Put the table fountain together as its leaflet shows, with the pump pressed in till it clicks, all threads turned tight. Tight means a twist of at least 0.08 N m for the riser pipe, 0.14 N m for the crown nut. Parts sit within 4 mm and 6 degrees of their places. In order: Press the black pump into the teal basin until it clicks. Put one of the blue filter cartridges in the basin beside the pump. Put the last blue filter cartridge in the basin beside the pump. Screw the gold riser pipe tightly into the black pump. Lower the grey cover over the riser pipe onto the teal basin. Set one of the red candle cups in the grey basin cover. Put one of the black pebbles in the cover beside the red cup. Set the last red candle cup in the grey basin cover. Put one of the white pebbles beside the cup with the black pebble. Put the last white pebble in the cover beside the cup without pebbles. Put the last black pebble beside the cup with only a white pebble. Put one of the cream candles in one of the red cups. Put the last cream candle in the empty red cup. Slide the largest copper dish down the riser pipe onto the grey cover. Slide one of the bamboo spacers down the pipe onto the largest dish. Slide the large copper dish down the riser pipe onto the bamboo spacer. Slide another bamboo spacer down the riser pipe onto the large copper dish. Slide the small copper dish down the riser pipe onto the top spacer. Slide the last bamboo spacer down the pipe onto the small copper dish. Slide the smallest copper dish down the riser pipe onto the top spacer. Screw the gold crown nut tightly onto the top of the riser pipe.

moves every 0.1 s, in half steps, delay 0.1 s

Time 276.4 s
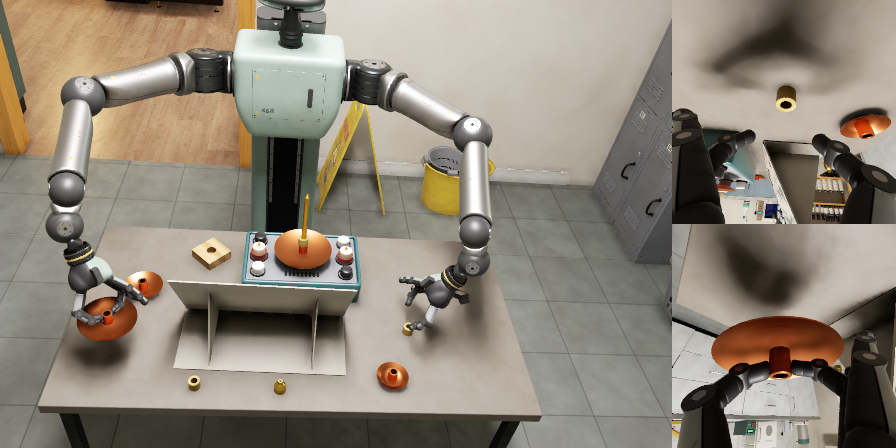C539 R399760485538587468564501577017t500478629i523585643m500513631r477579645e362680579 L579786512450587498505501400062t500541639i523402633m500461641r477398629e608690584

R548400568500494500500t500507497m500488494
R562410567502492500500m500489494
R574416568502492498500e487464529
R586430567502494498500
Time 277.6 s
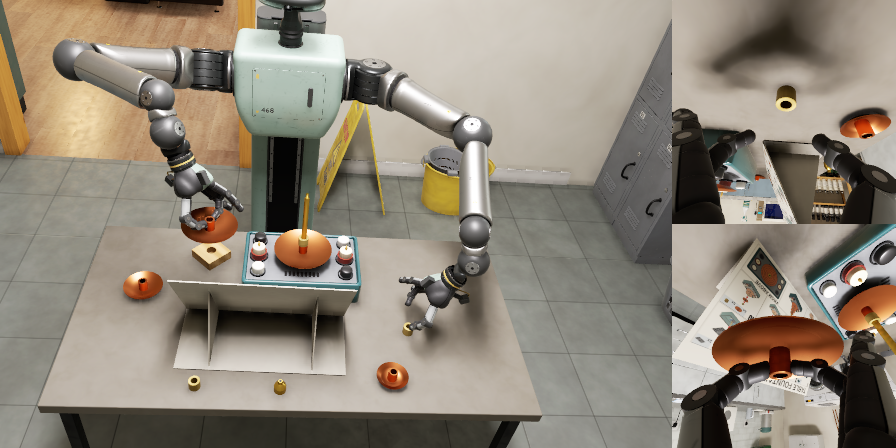C539 R458726527542587474552500585018t500478629i523584643m500513631r477578645e363662585 L579786512451587498505500400062t500541639i523402633m500461641r477398629e608690584

R608482567500492498500e555464461
R608482567
R608482567500494500500
R606484567500494500500
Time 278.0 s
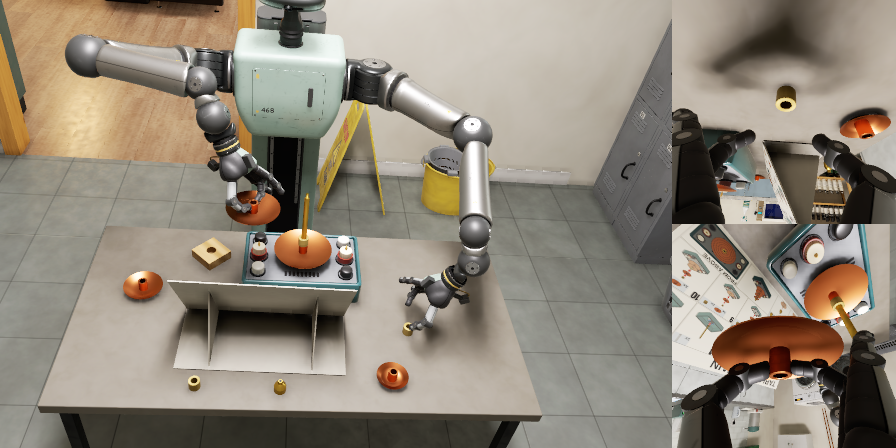C539 R479722539543587475549500587018t500478629i523584643m500513631r477578645e376654575 L579786512451587498505500400062t500541639i523402633m500461641r477398629e607690584

R604484567500494500500e587458464
R600486567e590458470
R586490563500496498500e582466479
R561500555
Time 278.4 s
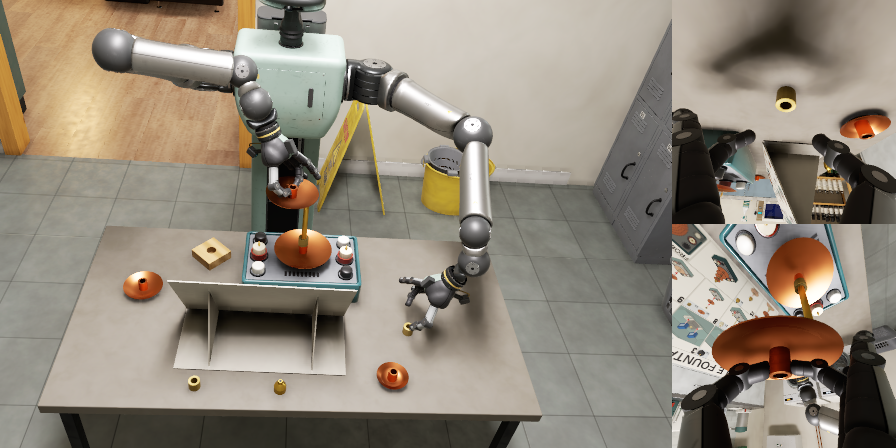C539 R501720553544587477546500589018t500478629i523584643m500513631r477578645e396646569 L580786512450587498505500400062t500541639i523402633m500461641r477398629e608690584

R532508539
R512508523502498500500
hold
hold
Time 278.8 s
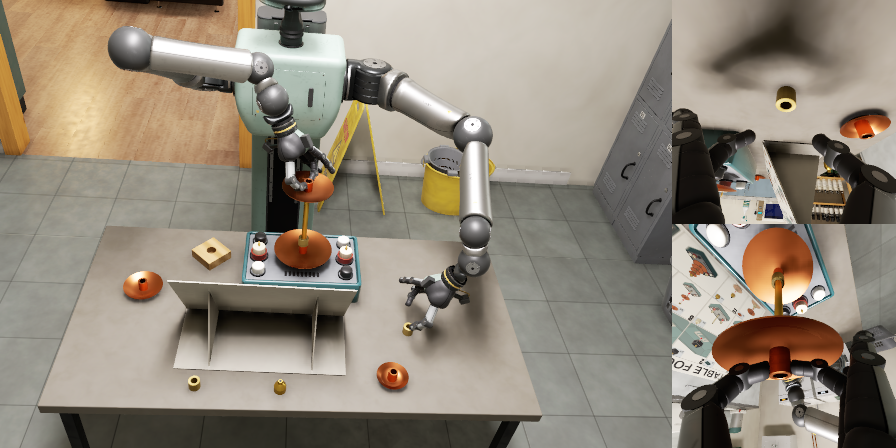C539 R505721558545587478545500589018t500478629i523584643m500513631r477578645e401644567 L579786512450587498505500400062t500541639i523402633m500461641r477398629e607690584

hold
R496504502500500498500
R496508502500500496500
R496510500
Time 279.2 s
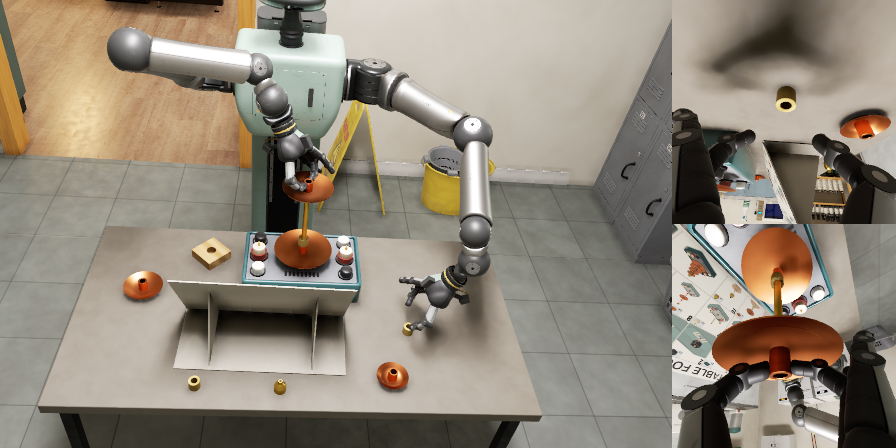C539 R505721558546586478545499589018t500478629i523584643m500513631r477578645e400646567 L580786512450587498505500400062t500541639i523402633m500461641r477398629e607690584

R498514500502500498500
R500514502
R498514502
hold
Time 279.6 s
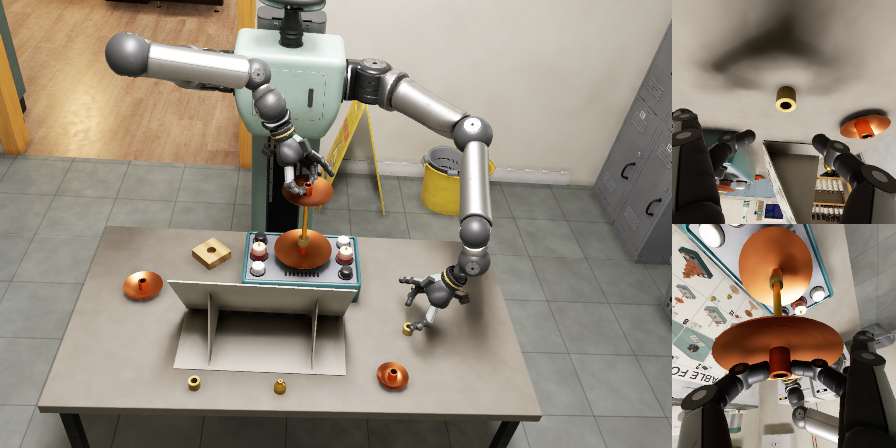C539 R505725558547586479545498589018t500478629i523584643m500513631r477578645e399648566 L580786512450587498505500400062t500541639i523402633m500461641r477398629e608690584

R498504502
hold
hold
R498508502 L500526502t500499498m500502498
R498516504 L500548502t500495493m500505493
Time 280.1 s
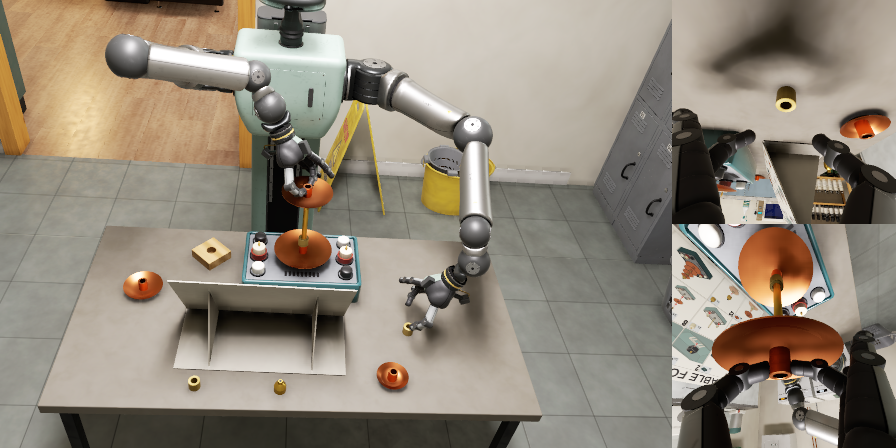C539 R505725558547586479545498589018t500478629i523584643m500513631r477578645e400648565 L580787512450587498505500400062t500541639i523402633m500461640r477398629e607691584

R498524502 L500554504t500492490m500508490
R498532502 L500546502t500490492m500509493
R498558504e513528483 L498538502t500492495m500510496
R498584502e516542476 L498530502m500510499
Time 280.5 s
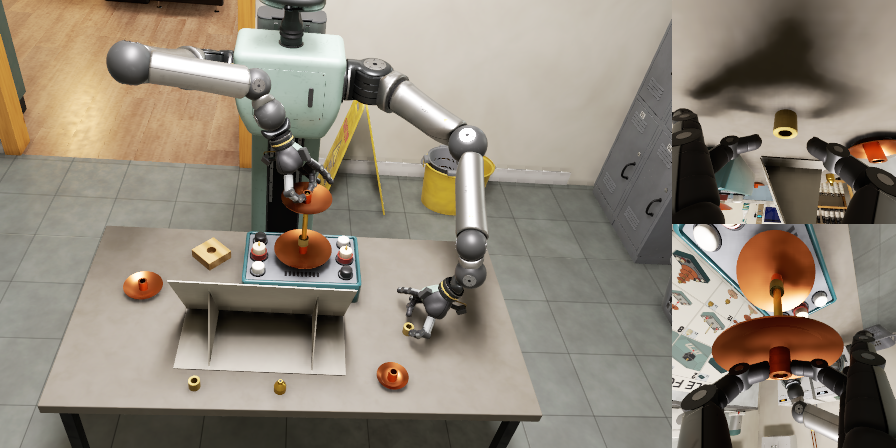C539 R505733558547586479545498589018t500478629i523584643m500513631r477578645e401653563 L580798512450587498505501400041t500530629i523402633m500472631r477398629e605697582

R498596502 L500520502t500497500m500511500
R498592502 L500512500t500497501m500505500
R498582504498500500500 Lt500496501m500505500
R498574504 Lt500493501
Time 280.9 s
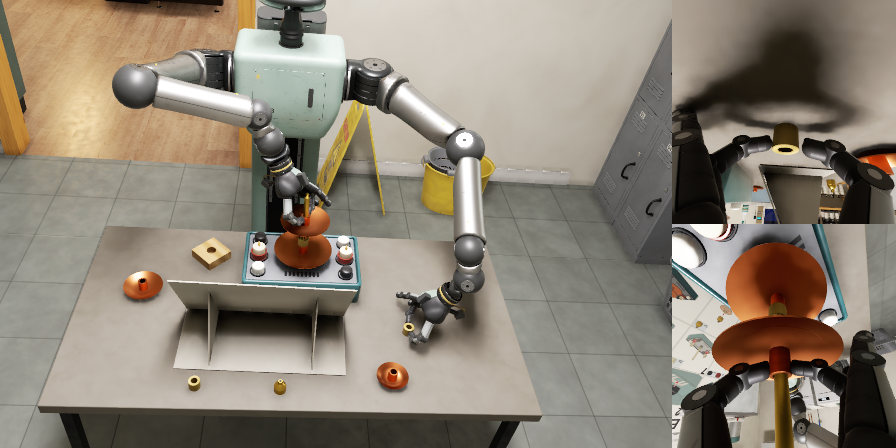C539 R505753558546586479545498589018t500478629i523584643m500513631r477578645e404665557 L580801512451587498505501400028t500527628i523401633m500481631r477398629e604698581

R498552502 L498502502t500495501
R498532502 Lt500501500
R498514502e500506498 Lt500498498i500497498m500507497r500502502
R498508502 Lt500494497i500501500m500512494r500506505
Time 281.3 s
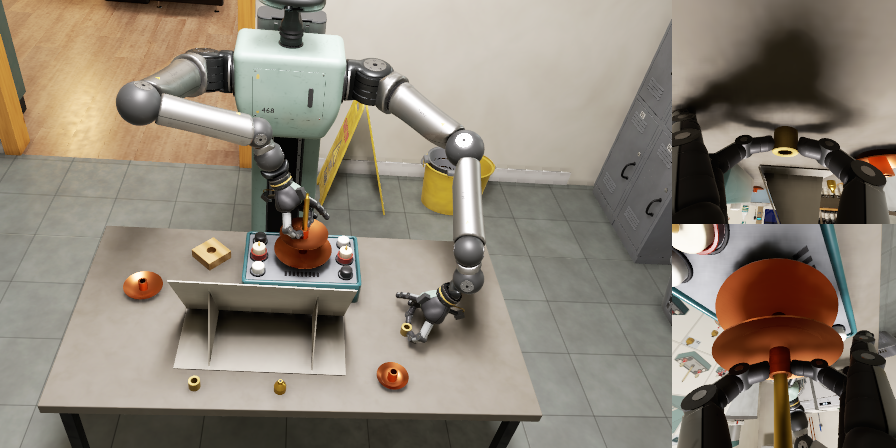C539 R505761558547586478545498589018t500478629i523584643m500513631r477578645e405671555 L580801512451587498505501400022t500524629i523401632m500484630r477398629e604698581

L500502502498498500500t500490496i500504503m500515492
R498504502 Lt500493498i500506505m500506497r500506505
Lt500499502i500497497m500491505r500495496
Li500496496r500494495
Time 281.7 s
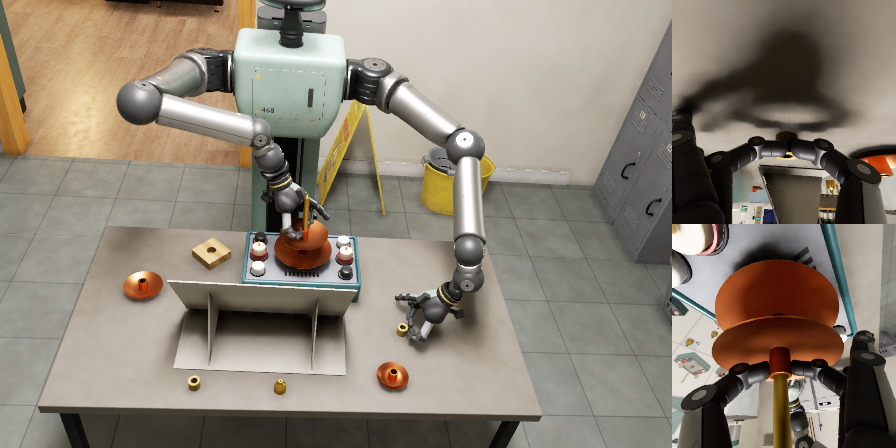C539 R505761558547586478545498589018t500478629i523584643m500513631r477578645e405671555 L580801512451587497506500400005t500516627i523401632m500493626r477402634e604699581

Rt500508496m500488493 Lt500502502i500497498
Li500495496
hold
R498500502 L500500502500500500500i500496496m500499500
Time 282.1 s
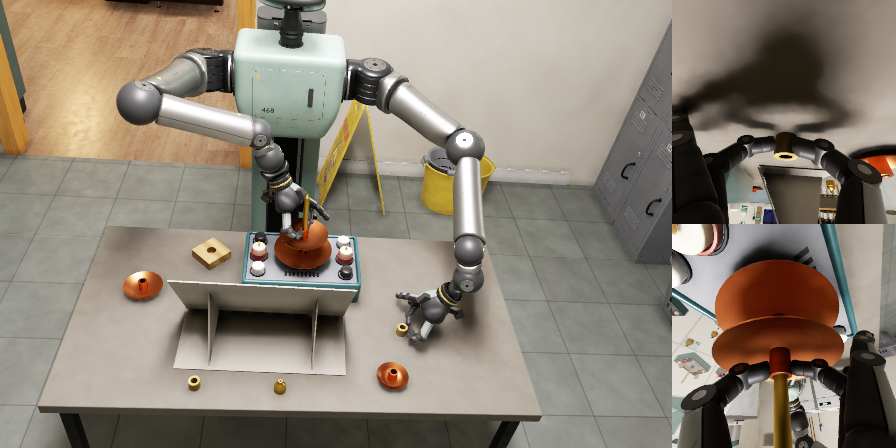C539 R505761558546586478545498589018t500478629i523584643m500513631r477578645e405671555 L580801512451587497506500400016t500518629i523397629m500484631r477397629e604699582

Li500499499
L498498500
hold
hold
